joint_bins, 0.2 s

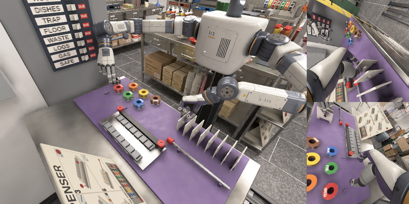R joints 81 58 -72 85 104 -68 -34, 603 -288 165, 0 0 -100, 53 85 0, 72, tips 15 3 124, 23 90 125, 7 90 126, -10 40 66, -21 39 60. L joints 74 54 -85 122 71 -45 -28, 482 94 78, 42 0 -91, 0 100 0, 0, tips 15 -36 124, 16 -57 125, 7 -44 74, -10 -40 66, -22 -39 60. Torso joints 714. Base. Camera 930 323 568, -55 -53 -65, -71 70 4

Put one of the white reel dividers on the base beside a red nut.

128 128 128 128 128 128 128 190 128 128 128 128 128 128 128 128 128 128 128 128 128 128 128 128 128 128 128 128 128 128 0 128 126 128 128 131 128 128 128 128 128 128 128 128 128 128 128 128 128 128
